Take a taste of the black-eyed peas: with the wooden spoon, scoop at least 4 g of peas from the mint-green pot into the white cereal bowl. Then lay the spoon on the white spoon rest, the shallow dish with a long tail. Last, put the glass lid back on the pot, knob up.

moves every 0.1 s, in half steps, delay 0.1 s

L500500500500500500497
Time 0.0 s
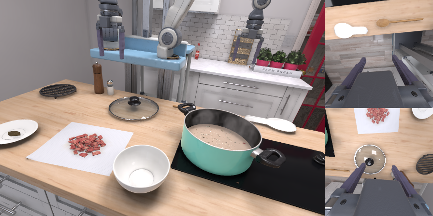C527 R452534427500600500405500531080e433440492 L602534462500600500405500531080e539439484

L489508499501492502500
L473520496504480502495
L455534492505468503500
L443544489507460502496
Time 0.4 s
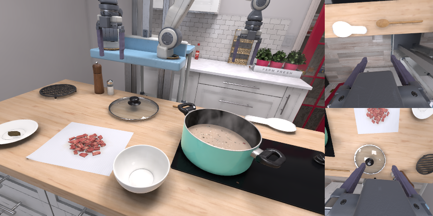C527 R452534427500600500405500531080e433440492 L598537462499600502403499522072e538439484

L437548489508456504500
L435550485508454504495
L435550485508454504500
L433550487508454504496
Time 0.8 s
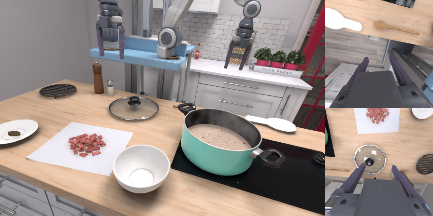C527 R452534427500600500405500531080e433440492 L589544460496600505400496500063e537439482

L434550488508452504500
L434550488507452505496
L434550488507452505500
L433550487508454507495
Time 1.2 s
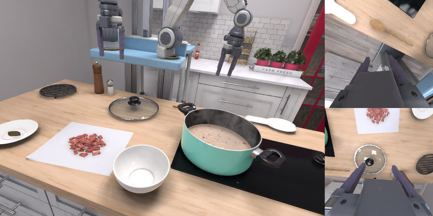C527 R452534427500600500405500531080e433440492 L578553457492599508404495472055e537439480

L435550485509454505500
L435550485508454504496
L435550485508452504500
L433550487508452504495
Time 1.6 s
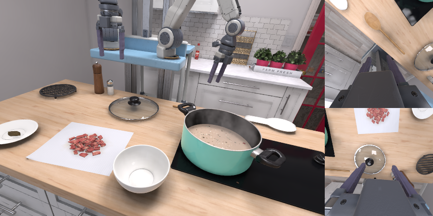C527 R452534427500600500405500531080e433440492 L567561455487599511415495447046e538440475

L433550487507452505500
L434550484507454505496
L435548485507454505500
L435548485508454504496
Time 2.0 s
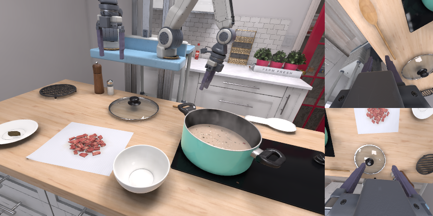C527 R452534428500600500405500531080e433440492 L556570452482598511433496426037e541443470

L435550485508454504500
L434550484508454504497
L440558486507458505500
L449570487505464503500
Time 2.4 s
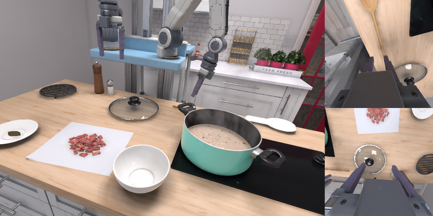C527 R452534427500600500405500531080e433440492 L545578450477597510456499410030e543447462

L465572492502474503500
L482562497501486502500
L494540499
L500520500
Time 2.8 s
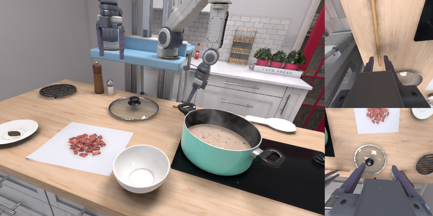C527 R452534427500600500405500531080e433440492 L539590449474596509469500405030e548455452

L502508499500500500500
hold
hold
hold
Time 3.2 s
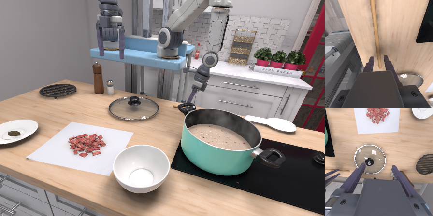C527 R452534427500600500405500531080e433440492 L539592448474596509469500405030e550457450

L500514500
L500526500
L500534500
L500530500
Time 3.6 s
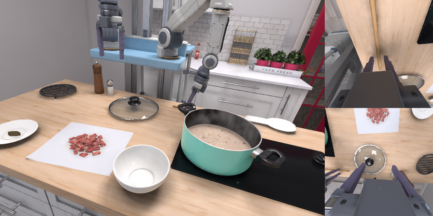C527 R452534427500600500405500531080e433440492 L539594448474596509469500405030e551459449

L500520500
hold
hold
L500500500500500500491
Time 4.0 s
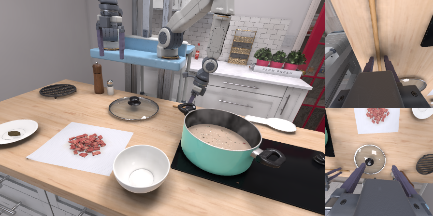C527 R452534427500600500405500531080e433440492 L539597448474596509469500405030e553463446

hold
L500500500500500500479
hold
L500500500
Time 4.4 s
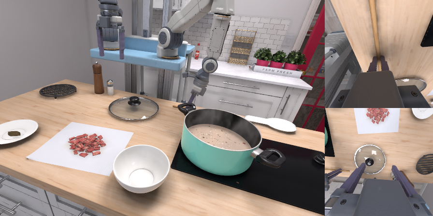C527 R452534427500600500405500531080e433440492 L539597448474596509469500405011e553463446

hold
hold
hold
L499472498500502500500
